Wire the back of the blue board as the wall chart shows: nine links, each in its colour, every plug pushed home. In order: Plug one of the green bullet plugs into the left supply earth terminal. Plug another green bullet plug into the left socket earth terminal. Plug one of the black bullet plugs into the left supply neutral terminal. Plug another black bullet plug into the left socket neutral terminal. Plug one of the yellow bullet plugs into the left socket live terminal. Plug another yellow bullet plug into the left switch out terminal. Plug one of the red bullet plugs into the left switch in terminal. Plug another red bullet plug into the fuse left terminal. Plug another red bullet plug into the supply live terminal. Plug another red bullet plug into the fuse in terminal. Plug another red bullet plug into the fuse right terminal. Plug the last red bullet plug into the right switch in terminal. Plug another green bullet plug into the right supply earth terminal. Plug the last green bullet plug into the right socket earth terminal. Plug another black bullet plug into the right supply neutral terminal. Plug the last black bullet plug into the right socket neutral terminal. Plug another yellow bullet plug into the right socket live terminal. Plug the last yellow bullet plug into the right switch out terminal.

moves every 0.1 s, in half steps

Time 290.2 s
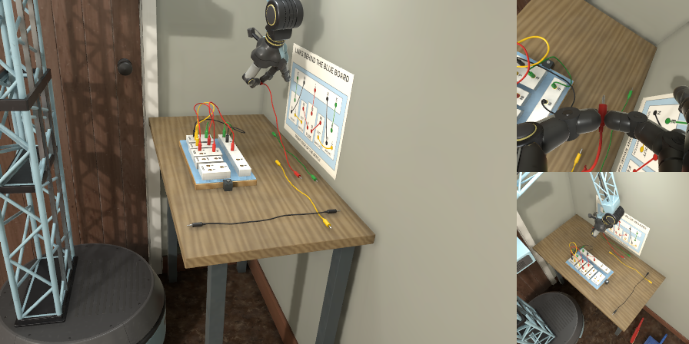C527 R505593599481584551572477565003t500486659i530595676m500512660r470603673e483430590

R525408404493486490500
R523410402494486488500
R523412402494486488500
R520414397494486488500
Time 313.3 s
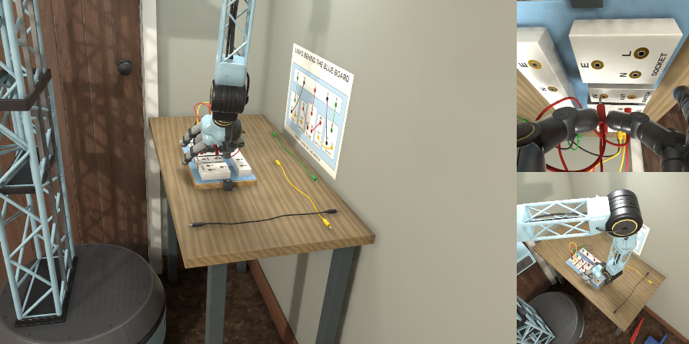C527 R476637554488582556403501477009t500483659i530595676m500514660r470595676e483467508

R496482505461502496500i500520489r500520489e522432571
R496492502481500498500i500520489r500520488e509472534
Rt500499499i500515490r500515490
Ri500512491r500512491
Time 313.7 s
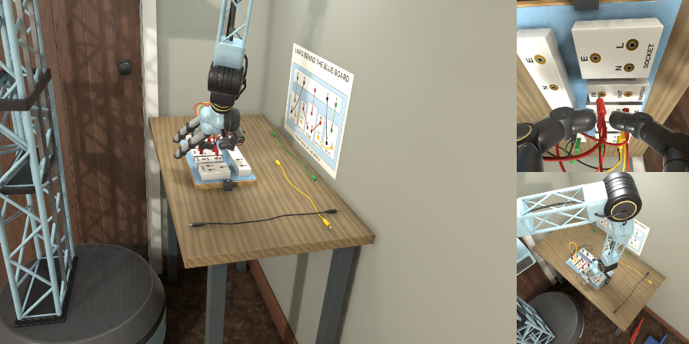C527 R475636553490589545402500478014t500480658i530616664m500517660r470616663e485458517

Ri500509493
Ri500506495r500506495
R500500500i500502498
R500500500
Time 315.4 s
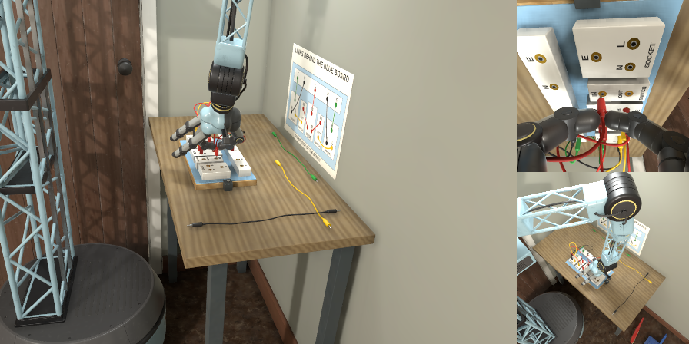C527 R475636554489589545403500478004t500485658i530621661m500511661r470624657e486459517

R500514500t500516490i500494505m500475483r500493506
R499518502i500493505r500492506
R499520504i500495504r500492506
R498520506i500496503r500492506
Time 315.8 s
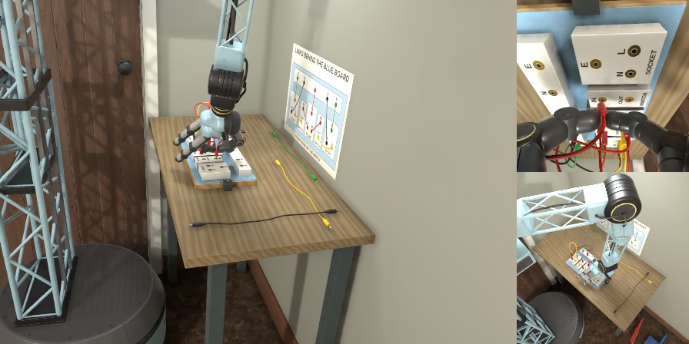C527 R476638553490589544403500478003t500485658i530612667m500511660r470616664e486461517

Ri500494504r500492505
Ri500497502r500492505
Rr500492505
Ri500499501r500492505
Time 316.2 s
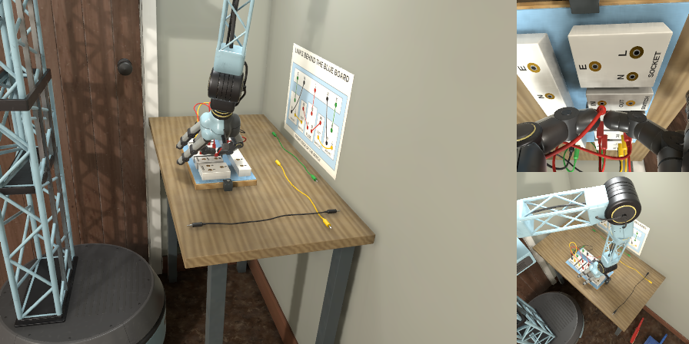C527 R475640554489589545403500478003t500485659i530608670m500511660r470605671e486463517

hold
R500504500
R500506500i500501500
hold
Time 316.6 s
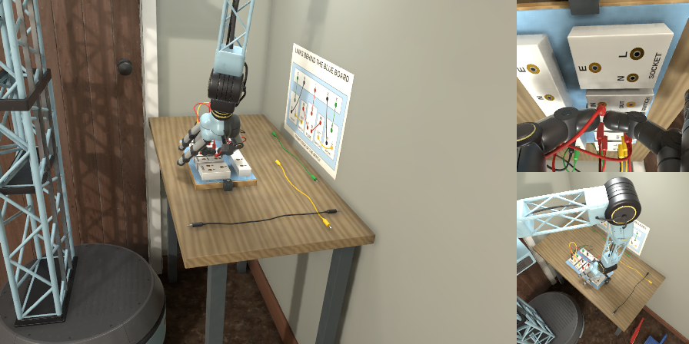C527 R475641554489589545403500478003t500484659i530607671m500510660r470600675e486463517

hold
hold
Ri500501499m500477484r500500499
Rt500511493i500505496m500485490r500508495
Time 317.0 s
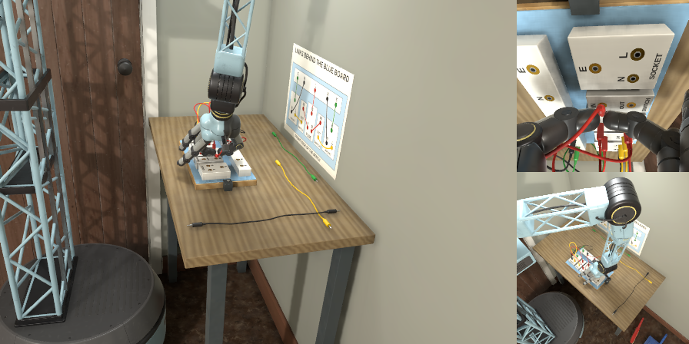C527 R475641554489589545403500478003t500484659i530606672m500510660r470599675e486463517

Rt500501497i500513490m500499497r500520487
Rt500496500i500514490m500507500r500521486
Rm500508500r500516489
Rt500495500m500508501r500510492
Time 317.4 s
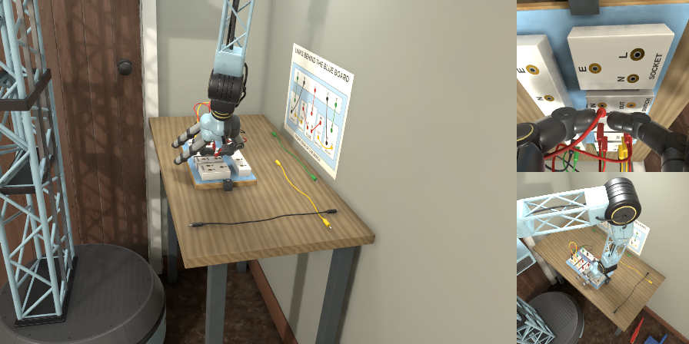C527 R475641554489589545403500478011t500482658i530617664m500516660r470622660e486463517

Rt500498500i500505496m500503501
Ri500505496r500502498
Ri500505496
Ri500505496
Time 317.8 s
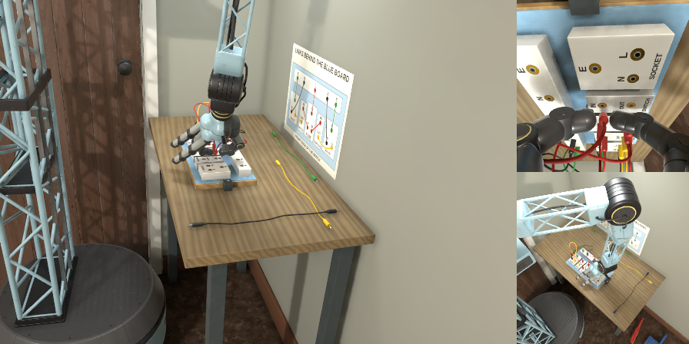C527 R475641554489589545403500478015t500480658i530621660m500518660r470623658e486463517

R500500500503498500500r500502498
R500498500512498501500
R501498498518500503500
R501498496521500506500i500502498r500503497
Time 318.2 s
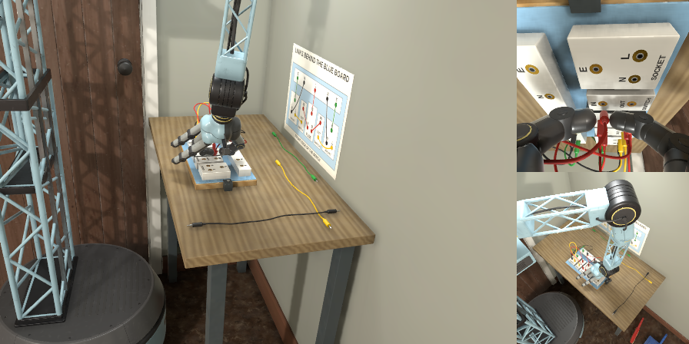C527 R475641554488584552403500477014t500480658i530623659m500518660r470622659e486465516

R500496497521500506500
R500496497521500506500
R498498499522500504500i500503497
R498498499522500504500
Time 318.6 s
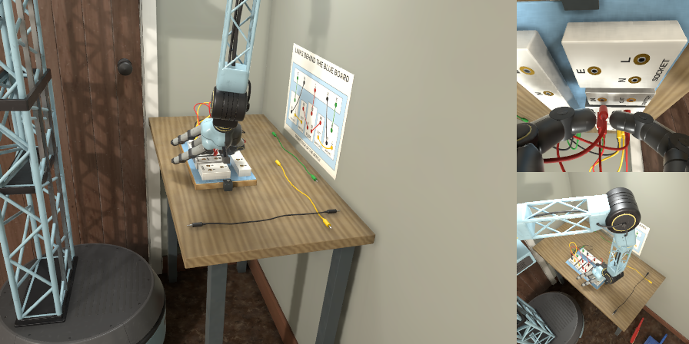C527 R475640554485575565403500477014t500480658i530623659m500518660r470622659e486471514

R500498497519500504500
hold
hold
R502498501
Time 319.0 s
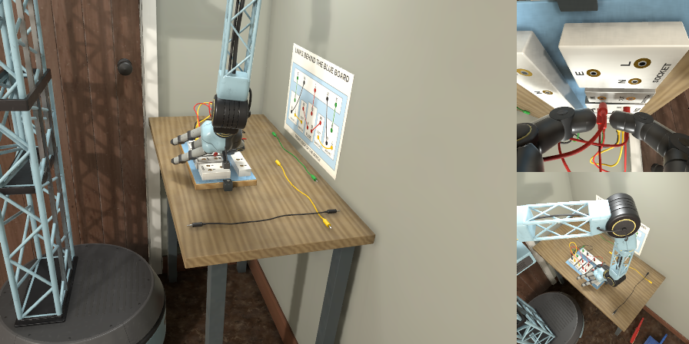C527 R475639553483570569403500477014t500480658i530622659m500518660r470622659e485475512

hold
hold
R503500500
hold
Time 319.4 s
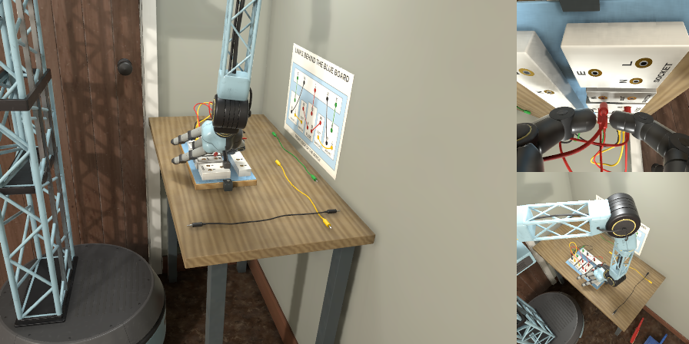C527 R475639553483570569403500477014t500480658i530622659m500518660r470622659e485474512

hold
hold
R497498500t500503500i500502498m500497500r500503497
Rt500505500m500495500
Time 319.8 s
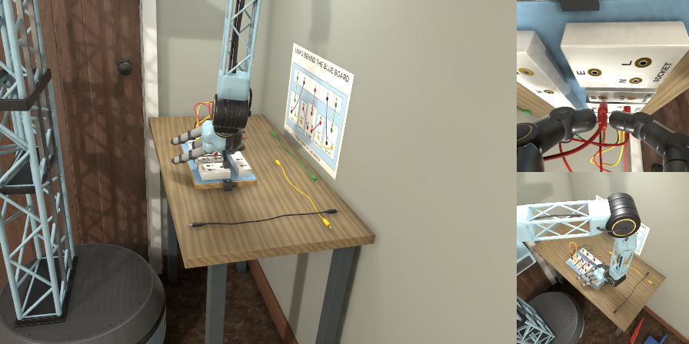C527 R475639553483570569403500477014t500481658i530622659m500517660r470622659e485474512

Rm500495500
Rt500505500m500494500r500503497
Rt500504500m500494500
Rt500504500m500494500
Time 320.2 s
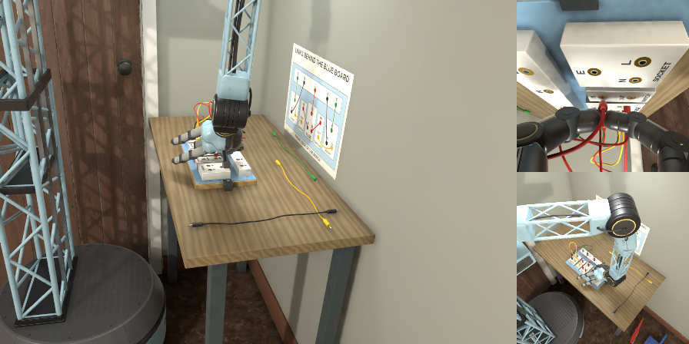C527 R475639553483570569403500477000t500486658i530621660m500510661r470621660e485474512

R501504498t500504500m500494500
R500506497t500504499m500494499
R500508497t500505499
R500508500t500505499
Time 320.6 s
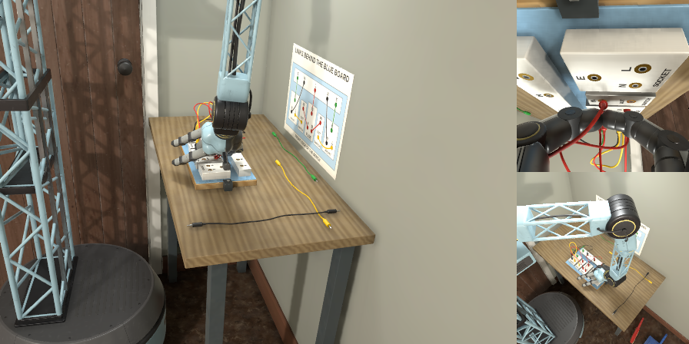C527 R476640553483570569403500477000t500488659i530621660m500507662r470621660e485475512

R499510502t500501499m500497498
R499510502t500503497i500502499m500492495r500502498
R500510500i500499500r500500499
R498512499i500498501r500499501
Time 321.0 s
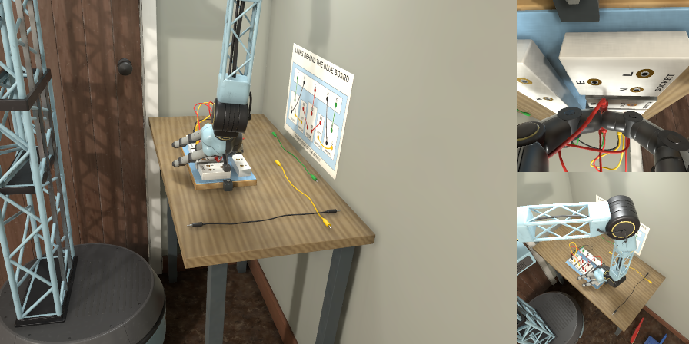C527 R476641553483570570403500477000t500488658i530621660m500507660r470618662e485477512

Rt500504498i500495504m500493497
Ri500495504
hold
hold
R500508497t500503499i500501500m500495498
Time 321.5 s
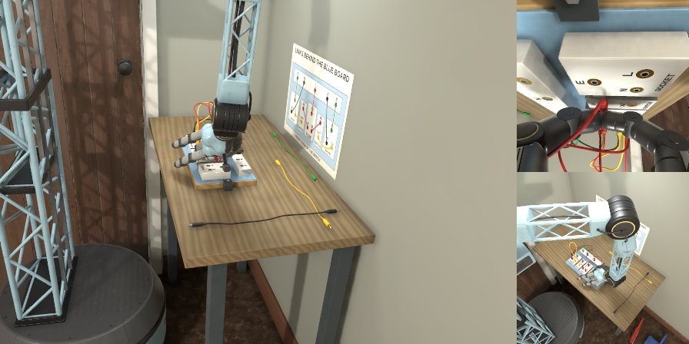C527 R475641553483570569403500477000t500488657i530616664m500506660r470619662e485477512

R500504497t500499500i500504497m500501500r500502498
Rt500494500i500507494m500509500r500504496
R500502500498500499500t500493500i500506495m500511500r500505496
R499492502485500496500i500507494m500512501
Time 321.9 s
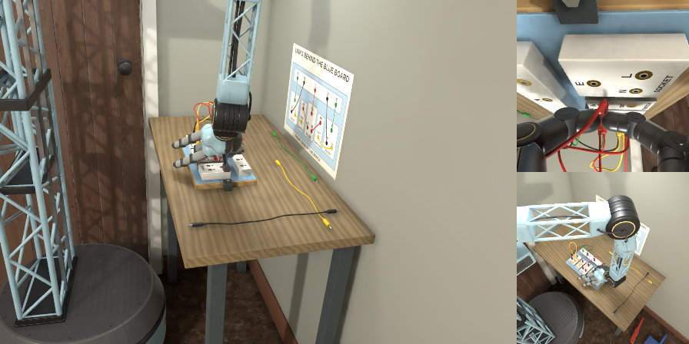C527 R475642553483570569403500477001t500485657i530618663m500509658r470619662e485477512

R499480504470500493500m500509502
R500470507462500491500m500503501e504412528
R497468508459500492500m500499500r500501499e499416524
R498480503472500494500e498446513
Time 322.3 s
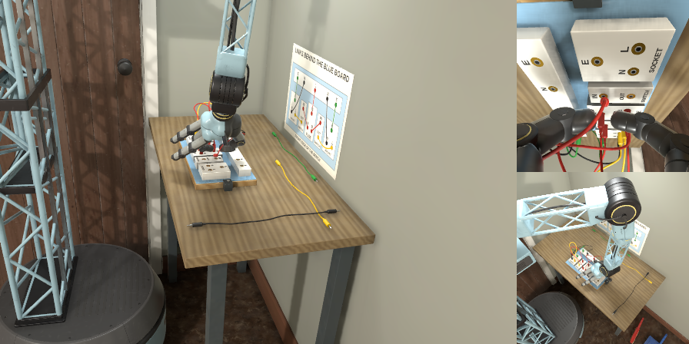C527 R475637554489586549403500477015t500481657i530624657m500519660r470624657e486461517

Re500480507
R501500498
hold
hold
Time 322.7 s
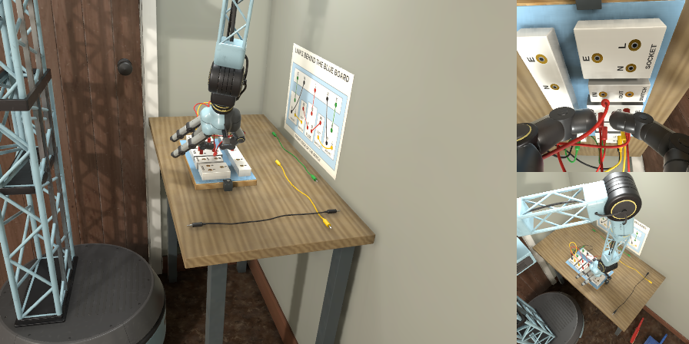C527 R476636553489589545403500477014t500480658i530625657m500517660r470624657e486458518

Rt500504500m500496500
Rt500505500m500495500
hold
Rt500504500m500495500
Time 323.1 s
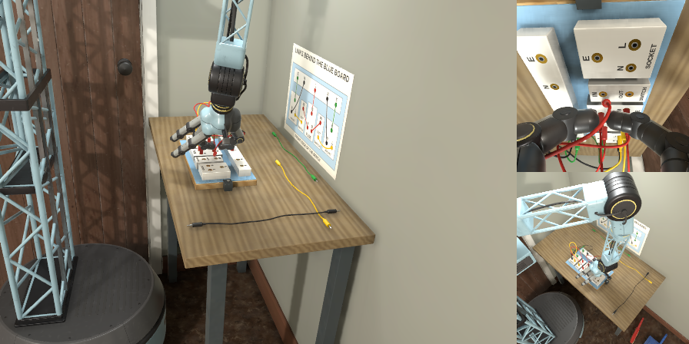C527 R475636553489589545403500477007t500484658i530625657m500514660r470624657e486458518

Rt500503500m500495500
Rt500503500m500495500
R499502502t500504500m500495500
R499508502t500504500m500495500
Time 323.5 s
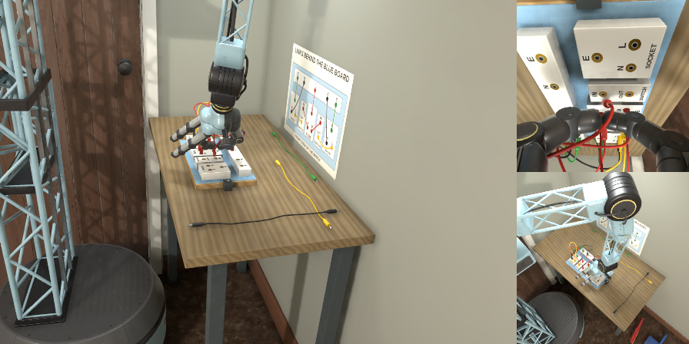C527 R475636554489589545403500477000t500487658i530625657m500508660r470624657e486459518

R500512500t500504500m500495500
R500512500t500505499m500495499
R500512500t500505499
R500512500t500506499
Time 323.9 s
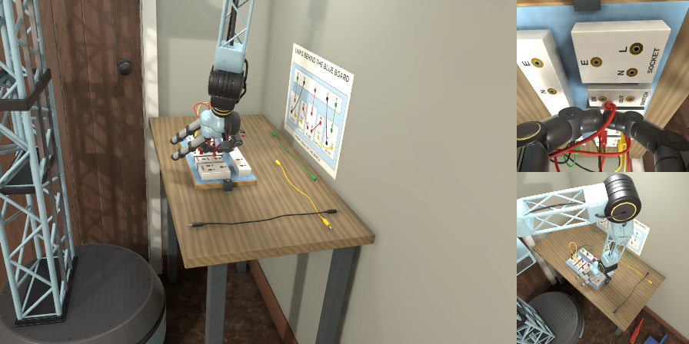C527 R475639554489589545403500477000t500489659i530625657m500508662r470624657e486461517

R500510500m500495498
Rt500502498m500496497
Rt500506495i500498502m500489493r500497503
Rt500511492i500495504m500481487r500494505
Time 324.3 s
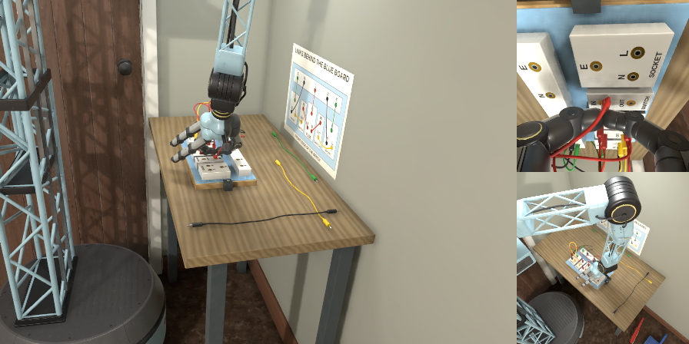C527 R475640554489589545403500477000t500490659i530624657m500508662r470624657e486463517

Rt500516489i500491507m500474481r500493506
Rt500516489i500492507m500474481r500492506
Ri500492506r500492506
R498500499i500492506r500492506
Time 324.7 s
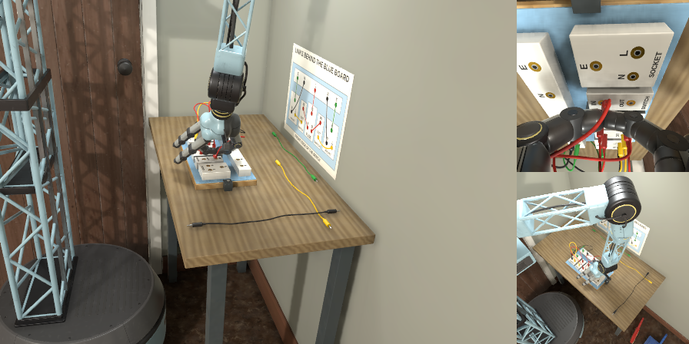C527 R475640554489589545403500477000t500491658i530615665m500507661r470615665e486462517

Ri500492505r500492505
R498500499499500502500i500492505r500492505
Ri500492505r500492505
Ri500492505r500492505
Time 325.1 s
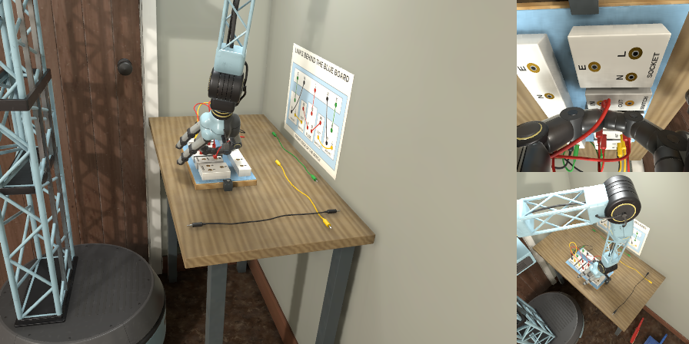C527 R475640553489589545403499477000t500491658i530606671m500507661r470606671e487462518

Rr500493504
R500494500r500496502
R501486498i500499500
R502474494r500498501
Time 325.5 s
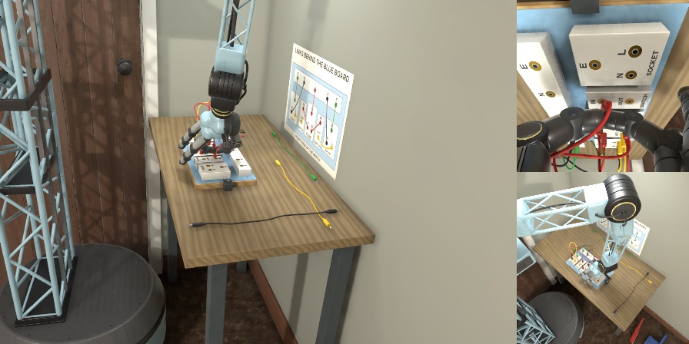C527 R475639553489589545403499477000t500491658i530600675m500507661r470599675e486461518

R503464490i500499500
R503456480i500497501r500498501
R506452469
R507454460i500496501
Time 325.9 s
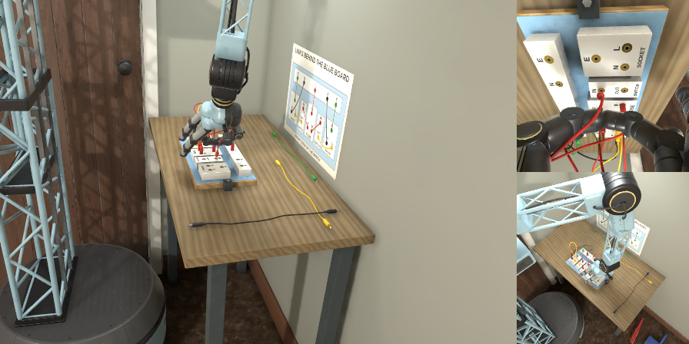C527 R476630549489589545403500477000t500491658i530597675m500507661r470598675e485452520

R508458453i500497501r500499500
R508468449
R506480455r500499500e495484486
R503490472r500498501e498494489
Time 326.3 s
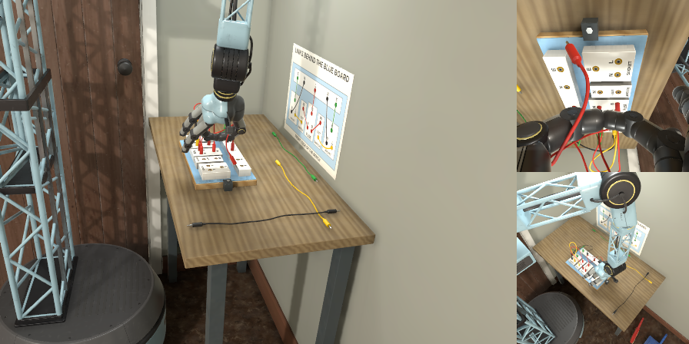C527 R478622539489589545403499477000t500491658i530594676m500507661r470596676e484445519

hold
R500502500
Rr500499500
hold
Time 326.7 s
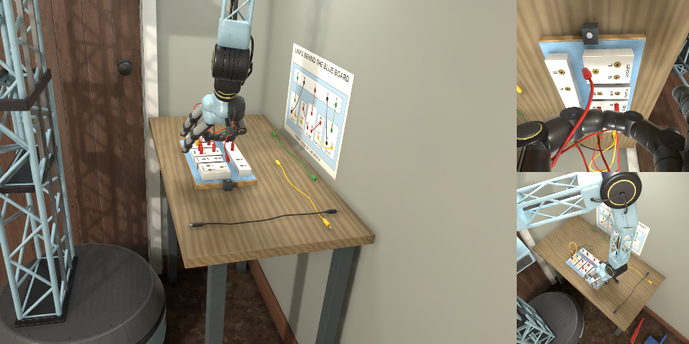C527 R478622538489589545403499477000t500491658i530594676m500507661r470595677e484445519

hold
hold
hold
hold
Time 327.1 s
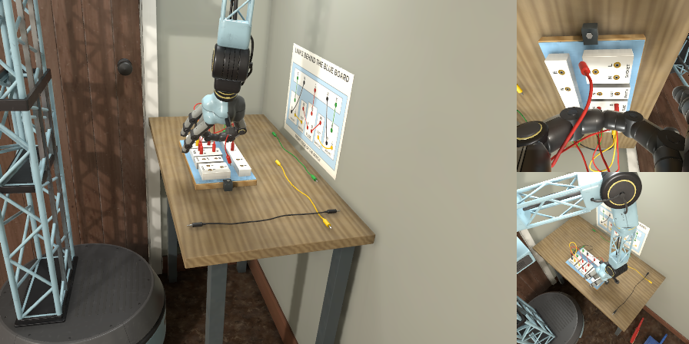C527 R478622538489589545403499477000t500491658i530594676m500507661r470594676e484445519

hold
hold
hold
hold
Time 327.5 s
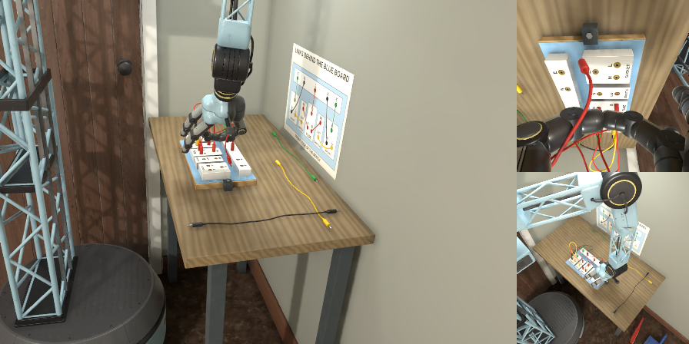C527 R478622537489589545403499477000t500491658i530594676m500507661r470594676e484445519

hold
hold
hold
hold
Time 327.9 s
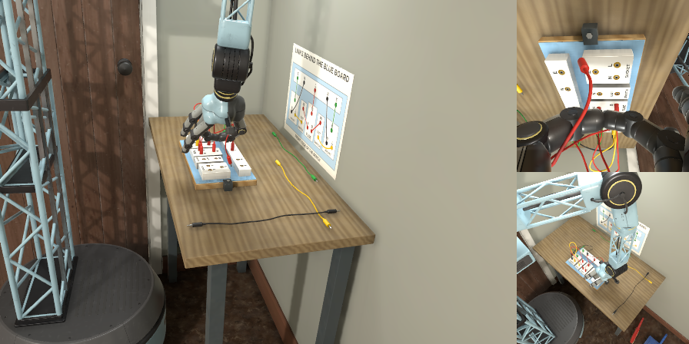C527 R478622537489589545403499477000t500491658i530594676m500507661r470594676e484445519

hold
hold
R500500490
R501502478
R503504462498500499500
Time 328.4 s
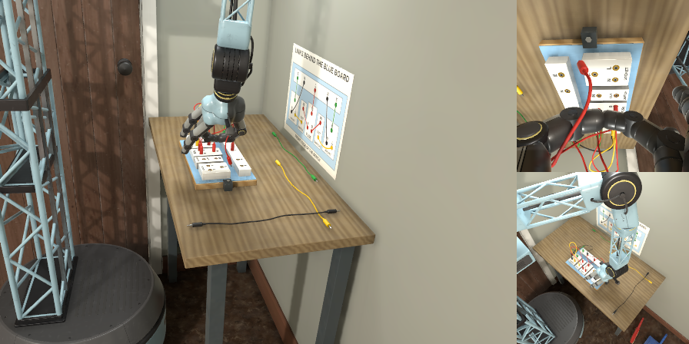C527 R478622536489589545403499477000t500491658i530594676m500507661r470594676e484446518

R506506452496498499500
R506508449496498499500
R504508448494498501500
R505510446492498501500
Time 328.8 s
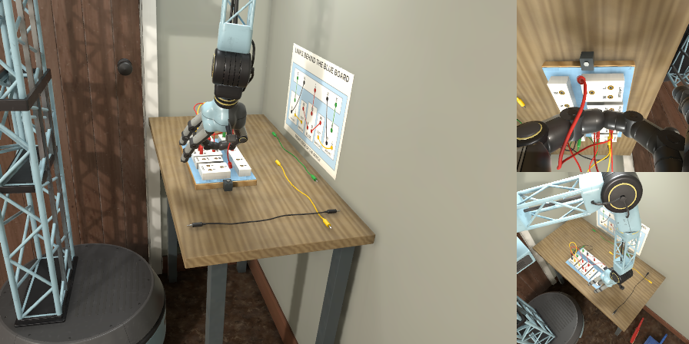C527 R479624524488590542403499476000t500491658i530594676m500507661r470594676e484447517

R505512446487500500500
R506516449486498499500
R504520451484498501500
R505528456482498501500
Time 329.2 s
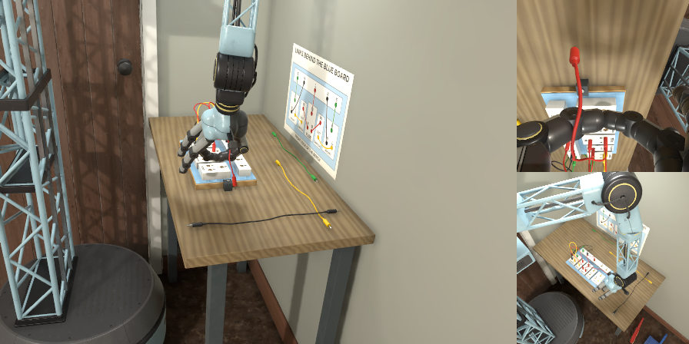C527 R480628513488594533403496475000t500491658i530594676m500507661r470594676e485450518

R504534461477496500500
R503542470476496502500
R501546478477496500500
R497550498482496501500
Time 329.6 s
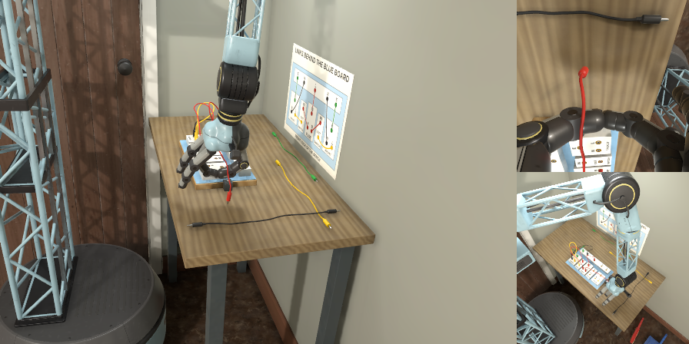C527 R481637505486597518404491473000t500491658i530594676m500507661r470594676e488457524

R493550512487498500500
R492548521491498498500
R493540522496500499500
R494528521
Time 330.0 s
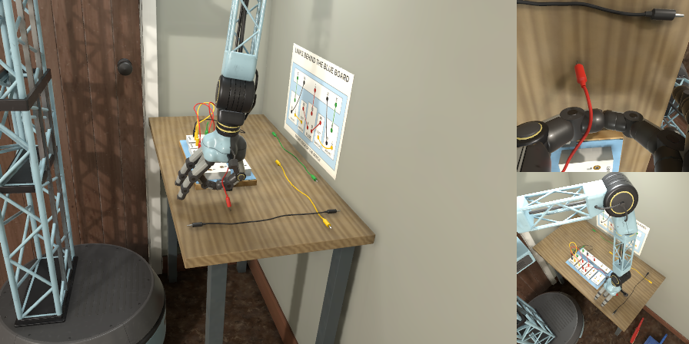C527 R479647509485598512405489472000t500491658i530594676m500507661r470594676e490465527

R496518515e499514492
Re497506488
hold
hold
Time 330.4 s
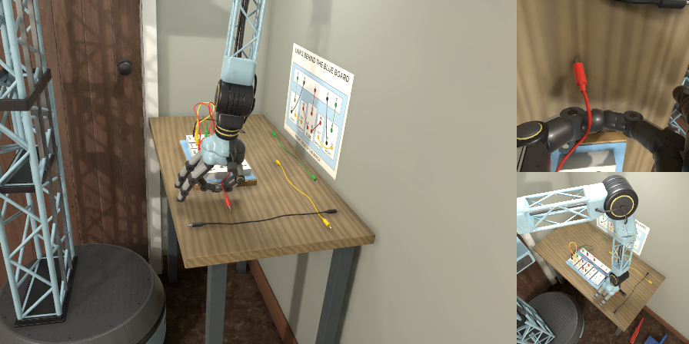C527 R479649511486598511404489473000t500491658i530594676m500507661r470594676e490467526

hold
R500500500
hold
hold
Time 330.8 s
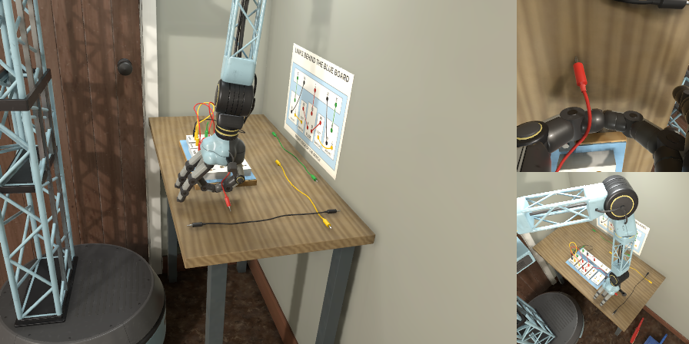C527 R479649511486598511404489473000t500491658i530594676m500507661r470594676e490467525

hold
hold
hold
hold
